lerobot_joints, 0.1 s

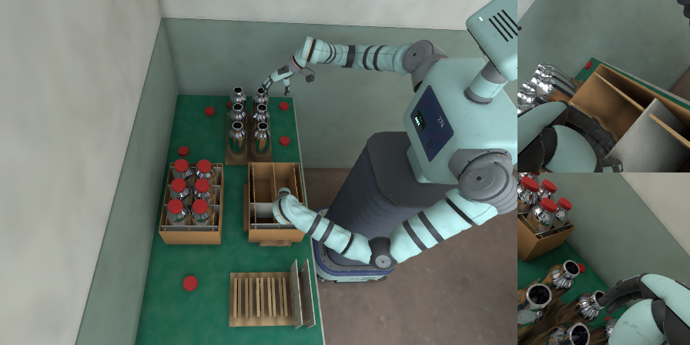R joints 34 51 -14 115 78 -111 73, 500 -285 311, 0 0 -100, 100 -1 0, 60, tips 13 3 105, 20 75 105, 5 76 105. L joints 39 24 -31 75 100 -89 -39, 480 83 121, 2 -6 -100, 6 100 -6, 3, tips 12 -30 104, 20 -46 105, 6 -45 105. Torso joints 305. Base. Camera 640 567 1086, -7 -54 -84, -100 3 6
{"right_j1.pos": 34.2, "right_j2.pos": 51.3, "right_j3.pos": -13.9, "right_j4.pos": 115.1, "right_j5.pos": 77.8, "right_j6.pos": -110.6, "right_j7.pos": 73.1, "right_grip.pos": 75, "right_thumb_x.pos": 12.7, "right_thumb_y.pos": 2.7, "right_thumb_z.pos": 104.8, "right_index_x.pos": 19.7, "right_index_y.pos": 75.3, "right_index_z.pos": 105.1, "right_middle_x.pos": 5.4, "right_middle_y.pos": 75.8, "right_middle_z.pos": 105.4, "left_j1.pos": 39.4, "left_j2.pos": 24.2, "left_j3.pos": -30.7, "left_j4.pos": 75.1, "left_j5.pos": 100.0, "left_j6.pos": -89.3, "left_j7.pos": -39.2, "left_grip.pos": 3, "left_thumb_x.pos": 12.3, "left_thumb_y.pos": -30.2, "left_thumb_z.pos": 104.2, "left_index_x.pos": 20.0, "left_index_y.pos": -46.0, "left_index_z.pos": 105.3, "left_middle_x.pos": 5.8, "left_middle_y.pos": -45.1, "left_middle_z.pos": 105.1, "t1.pos": 305.0, "forward.pos": 0.0, "left.pos": 0.0, "turn_left.pos": 0.0}

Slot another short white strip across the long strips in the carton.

{"right_j1.pos": 34.2, "right_j2.pos": 51.4, "right_j3.pos": -13.9, "right_j4.pos": 115.2, "right_j5.pos": 77.8, "right_j6.pos": -110.6, "right_j7.pos": 73.1, "right_grip.pos": 75, "right_thumb_x.pos": 12.8, "right_thumb_y.pos": 3.5, "right_thumb_z.pos": 104.7, "right_index_x.pos": 19.7, "right_index_y.pos": 75.0, "right_index_z.pos": 105.0, "right_middle_x.pos": 5.4, "right_middle_y.pos": 76.0, "right_middle_z.pos": 105.4, "left_j1.pos": 39.4, "left_j2.pos": 24.2, "left_j3.pos": -30.7, "left_j4.pos": 75.1, "left_j5.pos": 100.0, "left_j6.pos": -89.3, "left_j7.pos": -39.2, "left_grip.pos": 14, "left_thumb_x.pos": 12.3, "left_thumb_y.pos": -25.2, "left_thumb_z.pos": 104.2, "left_index_x.pos": 20.0, "left_index_y.pos": -53.0, "left_index_z.pos": 105.3, "left_middle_x.pos": 5.8, "left_middle_y.pos": -52.1, "left_middle_z.pos": 105.1, "t1.pos": 305.0, "forward.pos": 0.0, "left.pos": 0.0, "turn_left.pos": 0.0}
